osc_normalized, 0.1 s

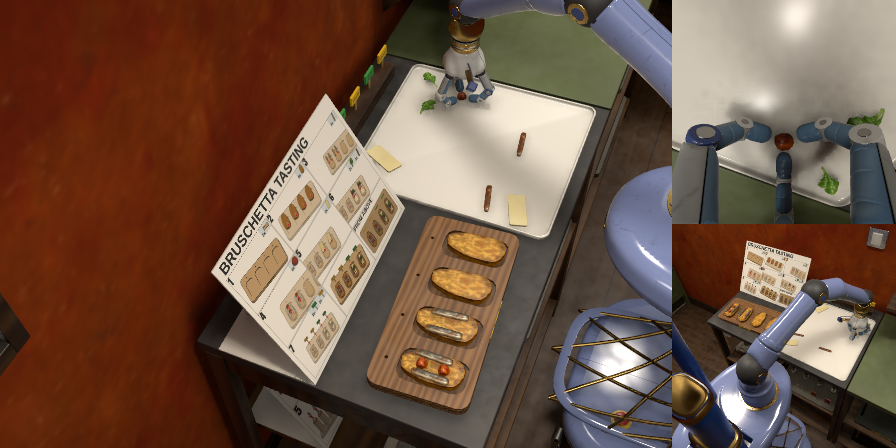R 604 -200 3, 0 0 -100, 100 0 0, 31, tips 0 -24 132, 21 12 132, -21 12 132. Base. Camera 186 1116 1309, 31 -54 -78, -90 -43 -7

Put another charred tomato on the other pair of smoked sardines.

[0.000, 0.000, 0.000, 0.000, 0.000, 0.000, 0.65, 0.000, 0.016, -0.001, -0.027, -0.015, -0.002, 0.023, -0.013, -0.001, 0.000, 0.000, 0.000]
